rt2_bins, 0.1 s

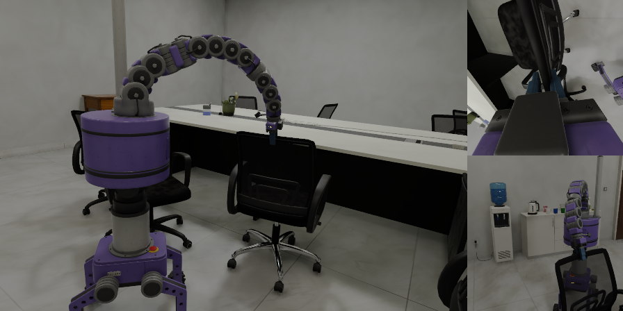R 703 120 866, 21 29 -94, -57 -75 -35, 22. Base. Camera 124 -1294 1182, 24 93 -26, 97 -24 5

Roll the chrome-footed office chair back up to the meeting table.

0 129 137 128 127 128 124 255 128 128 128
